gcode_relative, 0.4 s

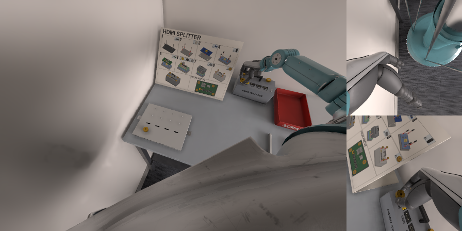R 442 -609 961, 2 1 -100, 99 -17 2, 10, tips 16 28 124, 15 63 126, 7 45 62. L -22 256 644, -71 0 -70, -70 3 71, 96, tips 15 12 123, 21 -106 124, 4 -106 125. Base. Head -26 57. Camera 94 -30 1481, 49 -23 -84, -43 -90 0

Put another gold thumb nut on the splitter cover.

T1 G91 G1 X-0.1 Y-0.2 Z-8.0 A0.0 B0.0 C0.0 S0.0
